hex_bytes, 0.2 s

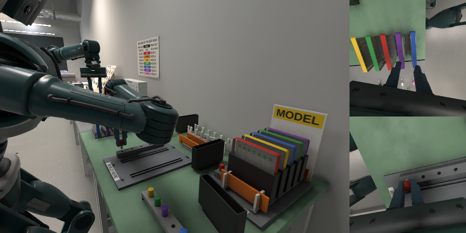R -203 291 626, 0 100 0, 84 0 54, 14. L -389 138 875, -1 100 0, -97 -1 -26, 30. Base. Camera 358, 0 28 96, 100 -1 0

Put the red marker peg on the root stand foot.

7DA80081D800800800FFF800800800800800800BA8800800800
